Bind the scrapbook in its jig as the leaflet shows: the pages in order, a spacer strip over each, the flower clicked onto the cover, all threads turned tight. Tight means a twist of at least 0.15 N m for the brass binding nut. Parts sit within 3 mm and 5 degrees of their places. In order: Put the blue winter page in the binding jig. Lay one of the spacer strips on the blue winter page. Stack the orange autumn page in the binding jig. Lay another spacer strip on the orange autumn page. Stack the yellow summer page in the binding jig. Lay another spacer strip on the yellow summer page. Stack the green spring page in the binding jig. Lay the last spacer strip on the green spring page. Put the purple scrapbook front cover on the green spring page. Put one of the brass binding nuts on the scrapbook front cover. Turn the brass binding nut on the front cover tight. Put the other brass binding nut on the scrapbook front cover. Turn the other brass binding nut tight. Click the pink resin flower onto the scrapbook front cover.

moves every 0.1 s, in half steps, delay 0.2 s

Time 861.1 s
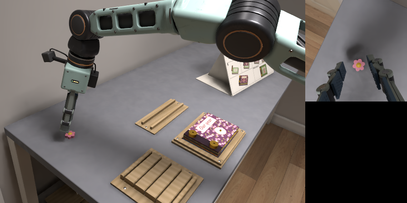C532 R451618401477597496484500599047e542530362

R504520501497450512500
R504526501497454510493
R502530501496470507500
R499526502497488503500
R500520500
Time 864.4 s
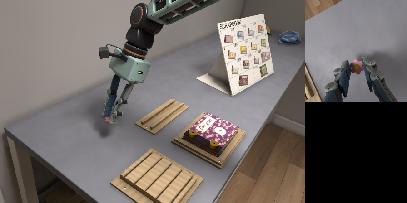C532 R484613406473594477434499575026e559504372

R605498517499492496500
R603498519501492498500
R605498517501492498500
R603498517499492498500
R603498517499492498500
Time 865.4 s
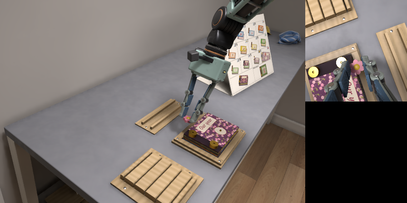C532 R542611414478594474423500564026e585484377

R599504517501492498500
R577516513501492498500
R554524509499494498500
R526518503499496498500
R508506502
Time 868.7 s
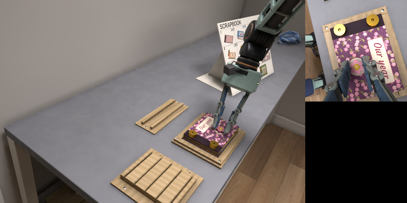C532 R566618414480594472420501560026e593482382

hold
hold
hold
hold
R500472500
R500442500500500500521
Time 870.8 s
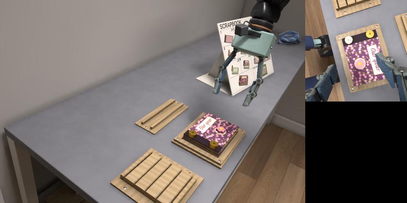C532 R566591414480594472420501560080e606472367

hold
hold
hold
hold
hold
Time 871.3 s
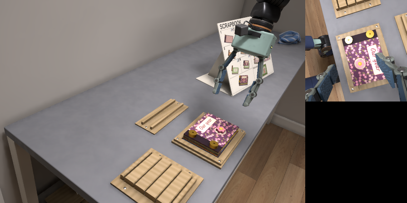C532 R566591414480594472420501560080e606472367

done
